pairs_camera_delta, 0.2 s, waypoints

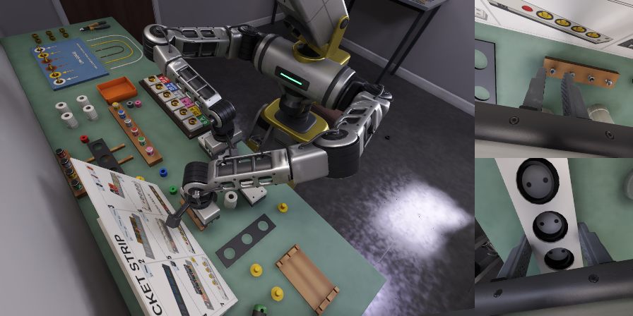R -44 -3 822, 0 57 82, -80 49 -34, 59. L -104 172 675, -9 61 79, -63 -65 43, 22. Base. Camera 696, 9 -61 -79

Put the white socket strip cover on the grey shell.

R: position x=+1 y=-1 z=+1 rotation rx=-0.1 ry=+0.0 rz=+0.0 grip=-10 | L: position x=+0 y=+0 z=+0 | base forward=+0 left=+0 turn_left=+0.0
